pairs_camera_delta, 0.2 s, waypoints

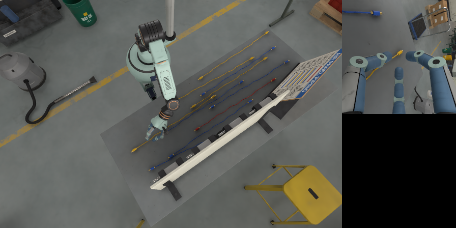R -118 135 1152, -50 79 36, -87 -46 -19, 29, tips 0 -23 146, 20 11 147, -20 11 147. Base. Camera 2083, -8 -36 -93

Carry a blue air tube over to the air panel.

position x=+17 y=+14 z=-19 rotation rx=+0.0 ry=-0.1 rz=-0.1 grip=-1 thumb thumb_x=+0 thumb_y=+0 thumb_z=+0 index index_x=+0 index_y=+0 index_z=+0 middle middle_x=+0 middle_y=+0 middle_z=+0
